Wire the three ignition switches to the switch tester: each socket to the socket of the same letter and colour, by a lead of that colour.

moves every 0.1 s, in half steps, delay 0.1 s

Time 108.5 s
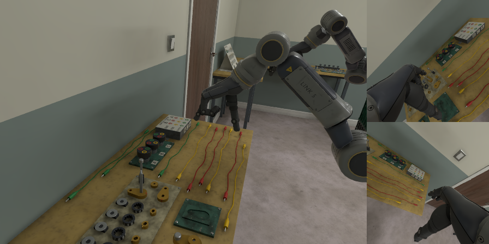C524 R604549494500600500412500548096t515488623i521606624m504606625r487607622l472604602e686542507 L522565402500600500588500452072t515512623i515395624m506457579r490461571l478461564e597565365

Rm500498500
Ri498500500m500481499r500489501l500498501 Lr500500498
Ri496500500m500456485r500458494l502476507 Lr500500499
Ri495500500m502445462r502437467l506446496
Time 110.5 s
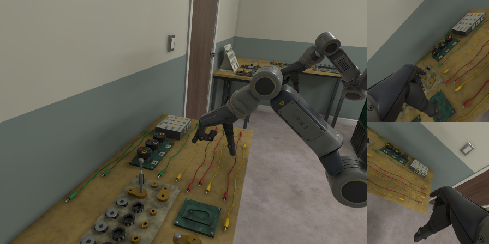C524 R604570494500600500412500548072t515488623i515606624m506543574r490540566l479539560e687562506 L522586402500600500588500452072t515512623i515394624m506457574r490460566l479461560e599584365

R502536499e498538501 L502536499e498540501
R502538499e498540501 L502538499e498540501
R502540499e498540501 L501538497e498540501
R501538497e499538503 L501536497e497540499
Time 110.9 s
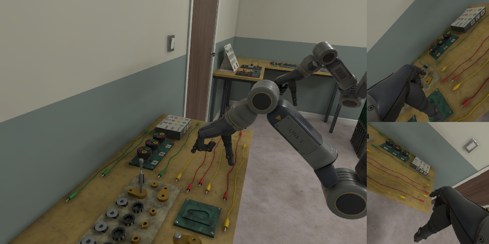C524 R604578494500600500412500548072t515488623i515606624m506543574r490540566l479539560e687571506 L522594402500600500588500452072t515512623i515394624m506457574r490460566l479461560e598593365

R502528499e495532507 L502528499e494536501
R504514498e493522508 L502516499e492526502
R503504496
R501500497
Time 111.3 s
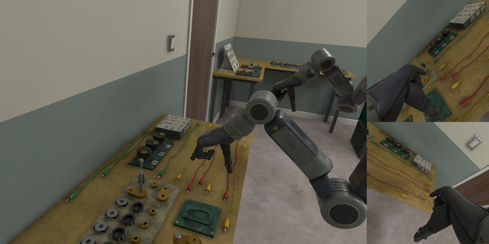C524 R604583494500600500412500548072t515488623i515606624m506543574r490540566l479539560e687576507 L522599402500600500588500452072t515512623i515394624m506457574r490460566l479461560e597598365

hold
hold
hold
R484496495504488504500t500507502i500493502 L499502498t500493502i500507502
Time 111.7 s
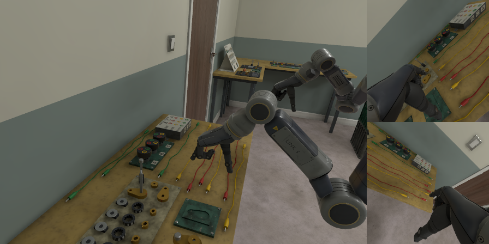C524 R604583494500600500412500548072t515488623i515606624m506543574r490540566l479539560e686576507 L523598402500600500588500452072t515512623i515394624m506457574r490460566l479461560e597598365

R468494489512474510500t500512501i500489501 L496504500t500488501i500511501
R466494485512470512500t500511501i500488501 L493504499t500489501i500512501
R469494486512470512500t500511500i500488500 L493504499t500489500i500512500
R470494488512468512500t500510500i500488500 L493504499501500502500t500490500i500512500
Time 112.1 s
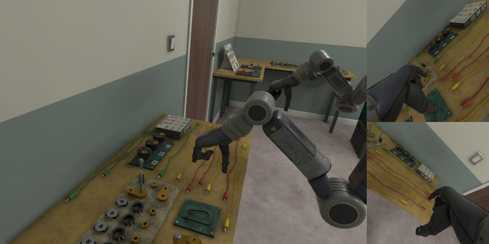C524 R596581492491599508405490528051t515501625i515591625m506543574r490540566l479539560e686576507 L521600402500600500588500452051t515499625i515409625m506457574r490460566l479461560e597598365

R472494489512468512500t500511500i500488500 L494504501t500489500i500512500
R475494490512470512500t500511500i500488500e508496503 L494506501t500489500i500512500
R475494490512470512500t500510500i500488500e508494503 L491504500t500490500i500512500
R476494492512470512500t500510500i500488500 L491504500t500490500i500512500
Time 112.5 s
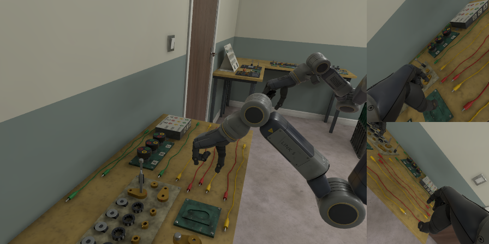C524 R590580491482597513402481507032t515513625i515577626m506543574r490540566l479539560e687576507 L519601402500600500588500452032t515487625i515423626m506457574r490460566l479461560e597598365

R476496492512470512500t500509500i500488500 L491506500501502502500t500491500i500511500
R475496490512470512500t500509500i500495500 L494506501t500491500i500505500
R475496490510470511500t500510500i500495500 L494504501t500499500
R476494492510470511500t500511497i501487496m500500499r500500499l500500499 L493504499t501488497i502514496m500500499r500500499l500500499
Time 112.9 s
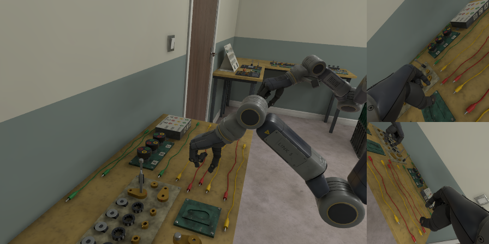C524 R584579489470594517405474482015t515524625i516566626m506543574r490540566l479539560e688575507 L517602403499600500587501451016t515476625i516434626m506457574r490460566l479461560e596598365

R476494492512470512500t500502500i500498500m500501500r499500500l501500500 L493504499t500496500i500502500m500499500r499500500l501500500
R475494490512470512500t501508498i501492498r500500499 L496504500t500496500r499500500
R476496492512470512500t502520493i503483493m500500497r500501498l500500498e495484512 L496502500t500494499i500504499r500500499
R474496493512470512500t500499501i499504501m500500501r500500501l500499500 L496502500t502478492i503522491m500500497r500500497l500500498
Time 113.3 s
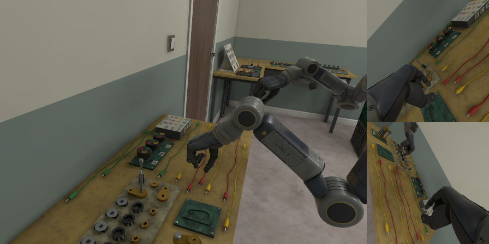C524 R577578487457589517416468455000t516538622i517552622m506544573r490540565l479539559e688572509 L515603403499600500587501451007t516470624i516439625m506456574r490460566l479461560e595597365

R473496491512470512500r500500501l500500501 L495502498t499501500i499497500m500501500r501500500l500501500
R471494490512468512500m500500502 L495502498501500502500i498489503r500500501l500500501
R469494491512468512500 L496502500m500500502
R469494491512472510500 L497502499
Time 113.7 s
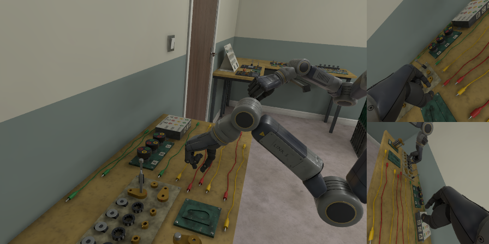C524 R569577486446583514432467434007t515531625i515562625m506544575r490540566l479539560e683570512 L514604403498600501587502451007t515469624i515438625m506457574r490460566l479461560e595597365

R471494490509476509500 L497502499t500501501
R481494494505484506500
hold
hold
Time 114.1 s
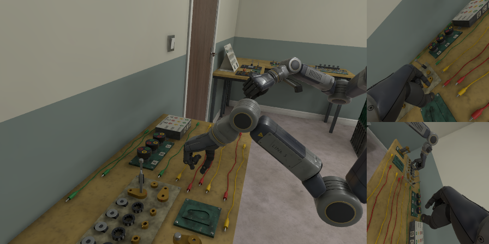C524 R565576484441580510442468425008t515530625i515562625m506544575r490540566l479539560e679569513 L513604403498600501587502451009t515470625i515437625m506456575r490460566l479461560e595597365

hold
hold
hold
R504500498
L504498498
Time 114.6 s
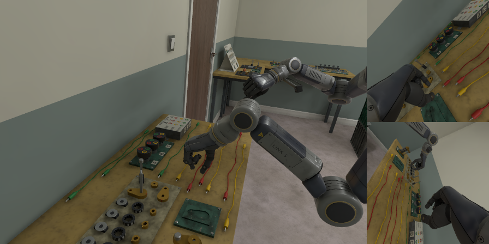C524 R565576484441580510442468425008t515530625i515562625m506544575r490540566l479539560e679569513 L513604403498600501587502451009t515470625i515437625m506456575r490460566l479461560e595597365

hold
hold
hold
hold
B506496503
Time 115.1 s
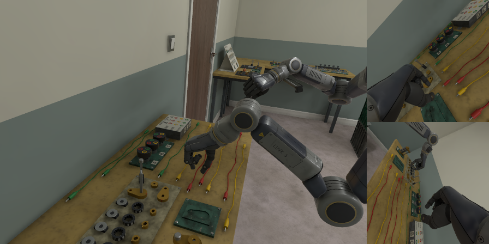C524 R565576484441580510442468425008t515530625i515562625m506544575r490540566l479539560e679569513 L514604403498600501587502451009t515470625i515437625m506456575r490460566l479461560e595597365

B516490507
R499502503 B527482512
B536476517
R497504508500500500500 B544471520
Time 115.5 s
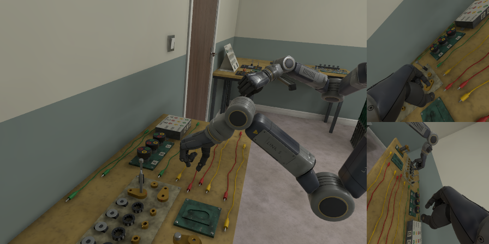C524 R556576491441580509445468423008t515530625i515562625m506544575r490540566l479539560e669569524 L508604408498600501589502454009t515470625i515437625m506456575r490460566l479461560e590597374

B549469522
B551468523
B551468524
L502498495 B548469523
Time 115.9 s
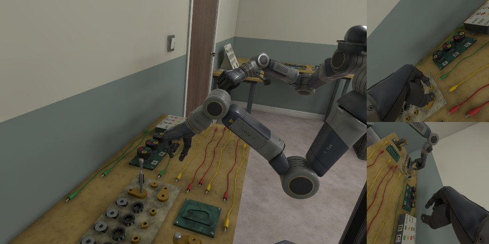C524 R539576506441580505450468420008t515530625i515562625m506544575r490540566l479539560e652569542 L495604420498600500591502460009t515470625i515437625m506456575r490460566l479461560e582597387

B542472520
B535477516
B526484512
B515490507
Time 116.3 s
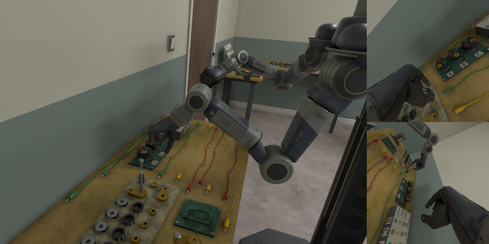C524 R521576518440580501455468417008t515530625i515562625m506544575r490540566l479539560e630569563 L483604429498600500594502465009t515470625i515437625m506456575r490460566l479461560e570597404

hold
hold
hold
hold
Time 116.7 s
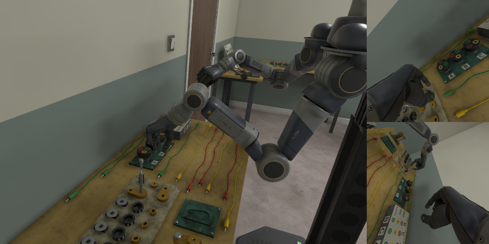C524 R521576517440580501455468417008t515530625i515562625m506544575r490540566l479539560e629569564 L483604429498600500594502466009t515470625i515437625m506456575r490460566l479461560e569597405

hold
hold
hold
hold
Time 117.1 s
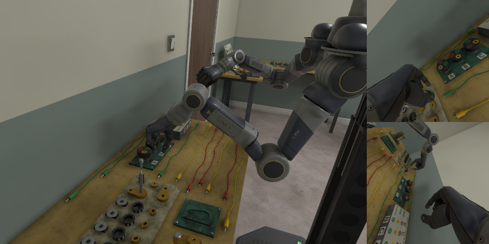C524 R520576518440580501455468417008t515530625i515562625m506544575r490540566l479539560e628569564 L482604429498600500594502466009t515470625i515437625m506456575r490460566l479461560e569597405

hold
hold
L502524501
L504552505
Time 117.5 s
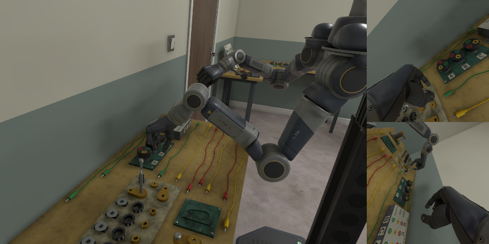C524 R520576518440580501455468417008t515530625i515562625m506544575r490540566l479539560e628569564 L483606429498600500594502466009t515470625i515437625m506456575r490460566l479461560e570597405

L506574506
L506582506
L504576505
L503562503
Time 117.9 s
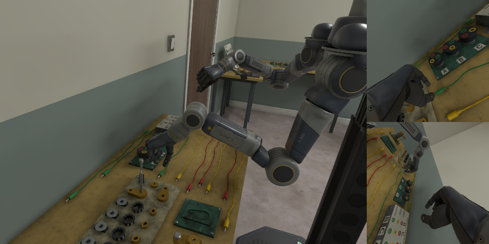C524 R520576518440580501455468417008t515530625i515562625m506544575r490540566l479539560e628569564 L483623431499600500594501466009t515470625i515437625m506456575r490460566l479461560e578600404

L502546501
L502532501
L502514499
L502502499
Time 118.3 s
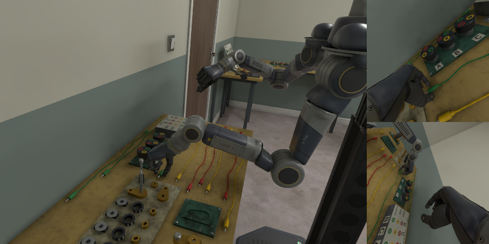C524 R520576518440580501455468417008t515530625i515562625m506544575r490540566l479539560e628569564 L483630431498600500594502466009t515471625i515437625m506456575r490460566l479461560e580601404

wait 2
Lt500494500i500504501
hold
Lt501493500i501506500
Lt501493499i501508499
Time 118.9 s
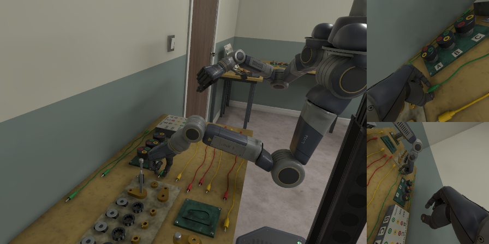C524 R520576518440580501455468417008t515530625i515562625m506544575r490540566l479539560e628569564 L483630431498600500594502466005t514468625i515439626m506456575r490460566l479461560e581601404

Lt501493499
Lt501495499i501504499
Lt501491497i501508497m500500498r500500498l500500498
Lt501487495i502512495m500500497r500500497l501500497
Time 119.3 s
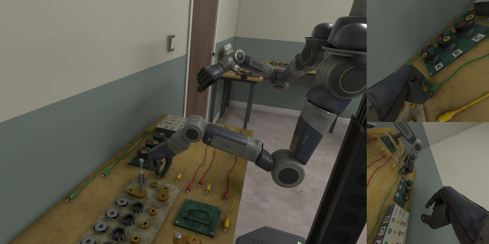C524 R520576518440580501455468417008t515530625i515562625m506544575r490540566l479539560e628569564 L483630431498600500594502466001t515465625i516443626m506456575r490460566l479461560e580601404

Lt501487495m500500497r500500497
L501500498m500500497r500500497l501499497
R499498496 L501488498m500500497r500500497
R495496489 L501466498m500500497r500500497l500500498
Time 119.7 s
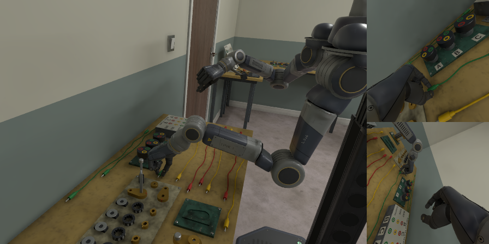C524 R520576518440580501455468417008t515530625i515562625m506544575r490540566l479539560e628569564 L483630431498600500594502466000t515464624i516443626m506456571r490460562l479460556e580601404

R491494484 L501442502504502501500m500500497r500500497l500500498
R488492481 L503428503508506498500
R485490477 L506426506513512496500m500500497r500499497l500499498
R483490472 L505430511523518493500
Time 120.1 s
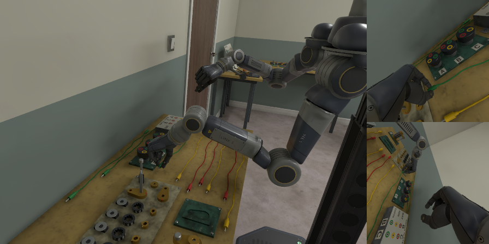C524 R518575515440580501455468417008t515530625i515562625m506544575r490540566l479539560e625568564 L484619432499600503593502464000t514464624i516443626m507456568r490460559l479460554e577600404

R480490468 L507440515527520492500m500500497l500499498
R475488466 L508450520529520491500
R474486464 L509458524529522491500t502488497m500499497r500499499l500499499
R474486464e458480498 L513462528529522491500
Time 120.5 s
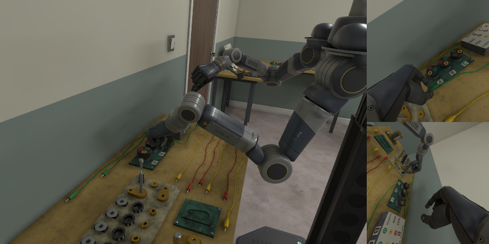C524 R513573508440580501455468417008t515530625i515562625m506544575r490540566l479539560e617566564 L485606436506597522587505452000t514464624i516443626m507456564r490459557l478459552e569597404

R474486464 L513466529529522491500
R474488462 L514470533529522491500t502488496r499498499
R476490461 L515476535529520491500
R476492461 L513478536527520492500
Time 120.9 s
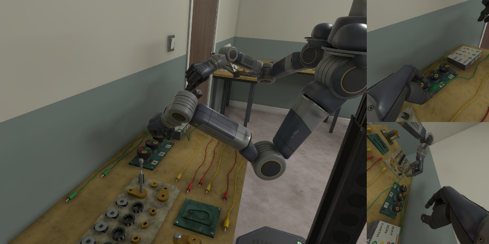C524 R506570500441580501455468417008t515530625i515562625m506544575r490540566l479539560e608562563 L488598444518590540578512439000t514464625i516443625m507455562r490458556l478458551e564595404

R478494461 L514482538527522492500
R479496458 L514484540529522491500
R481500460 L517486541529520491500
R486506462 L517486541529520491500
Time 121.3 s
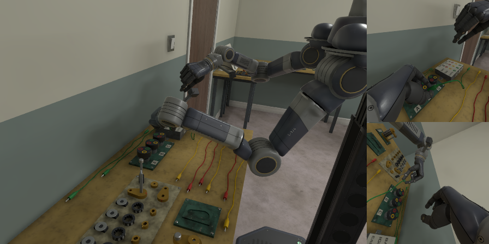C524 R501569491441580501455468417008t515530625i515562625m506544575r490540566l479539560e599560559 L491594453531578554569521430000t514464624i516443626m507455562r490457556l478458551e561593406

R493512469e481500487 L517486543529522491500
R499516475 L516486545527522494500
R504518480 L517486549527520494500
R509520487 L520484552529520491500
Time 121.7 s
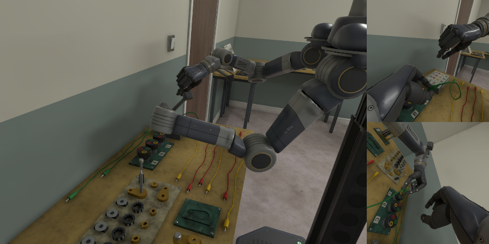C524 R498572484440580501455468417008t515530625i515562625m506544575r490540566l479539560e594561556 L495590463545563563558533426000t514464624i516443626m507455562r490457556l478458551e558591409

R510518491 L520486550525520492500
R510514493 L518486545521516494500
R509510495 L513490529513510496500
L506494513506504498500
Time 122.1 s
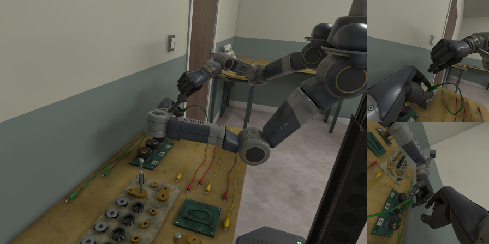C524 R500576482440580501455468417008t515530625i515562625m506544575r490540566l479539560e596564554 L500586475559546566549545425000t514464624i516443626m507455562r490457556l478458551e555588414

R502500499
hold
hold
hold
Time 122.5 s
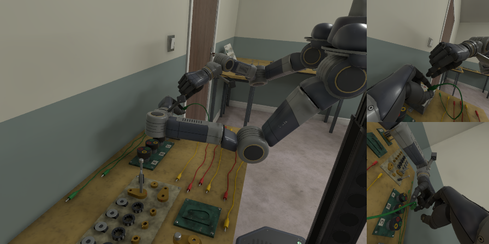C524 R500577482440580501455468417008t515530625i515562625m506544575r490540566l479539560e596564554 L500586476560545566548546425000t514464624i516443626m507455562r490457556l478458551e555588414

R515510489501500504500
R531522478502500508500
R533520477502502508500
R524514482
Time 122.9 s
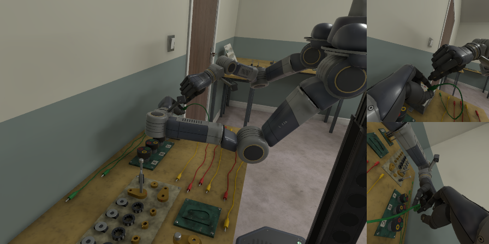C524 R503579480438579502456467416008t515530625i515562625m506544575r490540566l479539560e598568553 L500586476560545566549545425000t514464624i516443626m507455562r490457556l478458551e555588414

R514508490
L502500499
hold
hold
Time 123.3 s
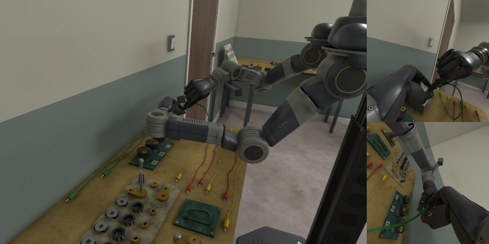C524 R506581477437578503456467417008t515530625i515562625m506544575r490540566l479539560e600572552 L500586476560545566549545425000t514464624i516443626m507455562r490457556l478458551e555588414

Rt500505500i501497500
Rt500507500i501495500
Rt500507500
Rt500506500i500495500
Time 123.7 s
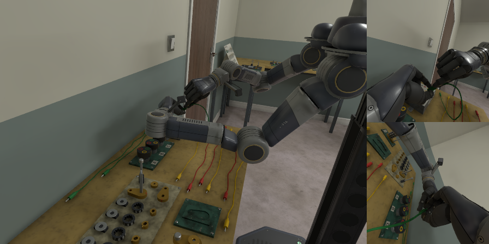C524 R506581477437578503456467417001t515535625i516559626m506544575r490540566l479539560e600572552 L500586476560545566549545425000t514464624i516443626m507455562r490457556l478458551e555588414

Rt500506499i500495500
Rt500503499
Rt500505498i501495498m500500499r500500499l500500499
Rt500508497i501492497m500500497r500500497l500500497
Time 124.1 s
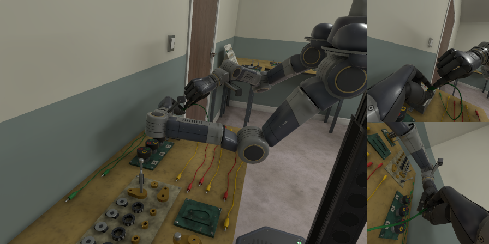C524 R506581477437578503456467416000t515538625i516556626m506544574r490540566l479539560e600572552 L500586476560545566549545425000t514464624i516443626m507455562r490457556l478458551e555588414

Ri501493497l501500497
Rt500509497i501492497m500500497r500500497
Rt501508498m500500497r500500497l501501498
Rm500500497l500500498
Rm500500497r500500497l500500498
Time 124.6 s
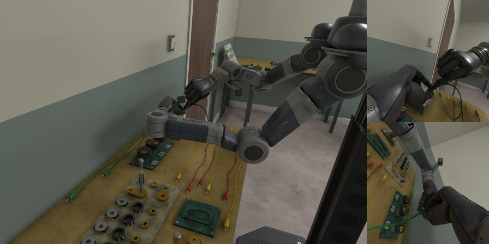C524 R506581477437578503456467416000t515539624i516556625m506544570r490540562l479539556e600572552 L500586476560545566549545425000t514464624i516443626m507455562r490457556l478458551e555588414

Rm500500497l500500498 Lt503490497i502509497
Lt501496499i501504499
Rm500500497r500501498l500501498 Lt500501500i500499500
Lt500502500i499498500
Lt500503500i499497500
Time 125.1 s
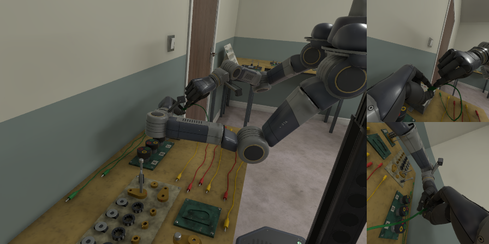C524 R506581477437578503456467416000t515539625i516556625m506544566r490541558l478540553e600572552 L500586476560545566549545425002t514466625i516442626m507455562r490457556l478458551e555588414

Rr499502499l500501499 Lt500504500i499496500
Lm500500502r500501502l500500502
Li500497500m500501507r500502506l501502505
Lm500501505r500501504l500501503
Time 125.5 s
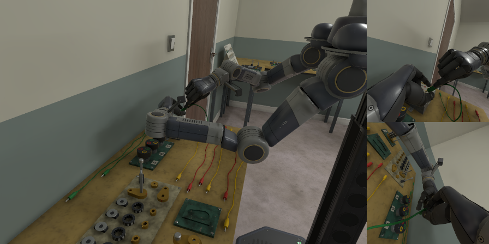C524 R506581477437578503456467416000t515539625i516556625m506544565r490542557l478541552e600572552 L500586476560545566549545425008t514469625i515438626m507455564r490458557l478458552e555588414

Lt501500500m500501507r501503504l501502505
L501498498m499499504r501502504
L487488483
R499500498 L471478465501500502500m500500502r500500502l500500502
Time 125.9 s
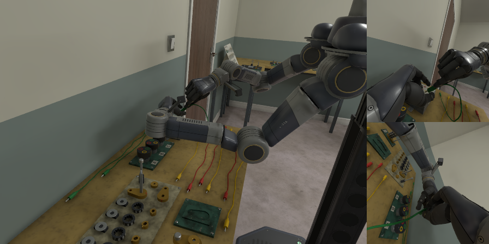C524 R506581477437578503456467417000t515539625i516556625m506544565r490542557l478541552e600572552 L499586475560545566549545425009t515470625i516436626m506456571r491461563l479461558e554587414

R486500496496504495500 L462478459497500511500r499499501
R473500494495510489500 L463484461492500523500r499499501
R465502494493516485500 L467492466490500530500m500500501r500499501
R460502493490518482500 L470498471492500534500m500500501r500500501
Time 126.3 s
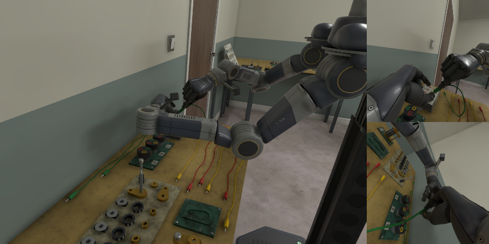C524 R503582477440580503452467419000t515539625i516556625m506544565r490542557l478541552e597571550 L492582468555552565544548424009t515470625i516436626m506456573r490460565l478461559e548582411

R460502493490520482500 L473502475492500534500r500500501
R463502495490520482500 L477504478490500535500
R465502496490520482500 L478506482490500535500
R465500496490520482500e459474475 L478506482490500535500
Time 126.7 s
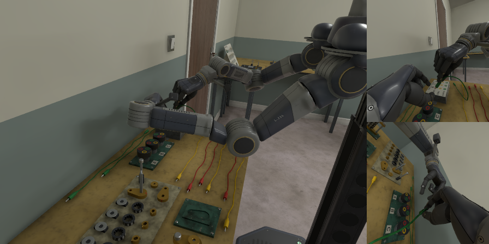C524 R494583476453588505436470429000t515539625i516556625m506544565r490542557l478541552e587568544 L484584462540569561531552421009t515470625i516436626m507456574r490460566l478461559e544579408

R465500496492518481500 L480506481492500534500
R467502495492518481500 L480508483492500534500
R467504495490520482500 L480508483492500534500
R467504495490520482500 L480508483490500535500
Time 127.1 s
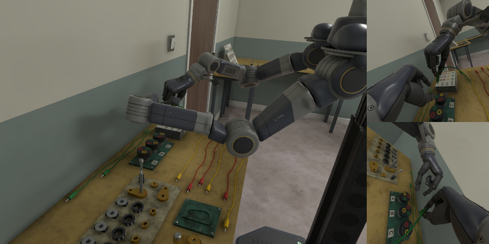C524 R486584475468595504422476442000t515539625i516556625m506544565r490542557l478541552e579562538 L478586458520581555518553417009t515470625i516436626m507456574r490460566l478461559e543578406

R468506497490518482500 L480508483490500535500
R468510497490518482500 L482508482492500534500
R468514497490520482500 L482510482491498532500
R468518497490520482500 L480510481489498533500
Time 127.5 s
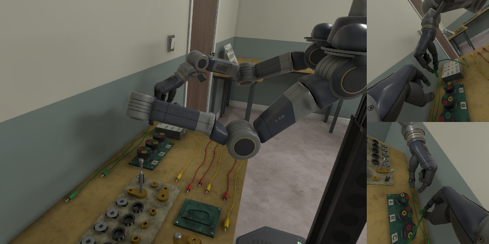C524 R478587473485599500411486457000t515539625i516556625m506544565r490542557l478541552e571557528 L472589453495587549503549413009t515470625i516436626m507456574r490460566l478461559e544579404

R470522497492520481500 L478510482490500535500
R474528497492518481500 L478510482492502534500
R481536499492514488500 L477512480492500534500
R490544501495510491500 L475512478492500534500
